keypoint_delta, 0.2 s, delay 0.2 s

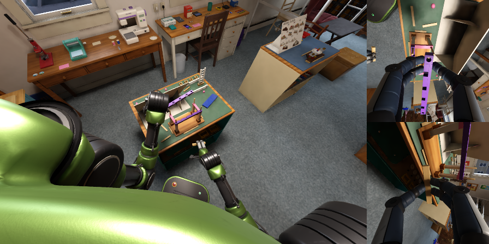R 104 794 281, -14 57 81, -10 -82 56, 7, tips 0 -13 145, 12 12 146, -12 12 147. L -109 596 428, 11 96 26, -52 -17 84, 11, tips 0 15 145, 12 -13 146, -12 -13 146. Base. Camera 934, 0 87 49, 100 0 0

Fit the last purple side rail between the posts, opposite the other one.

R502501502499494504501506495t500509497i500492497m500493497 L535554595493515435481504453t500492497i500507497m500509496 B500500500
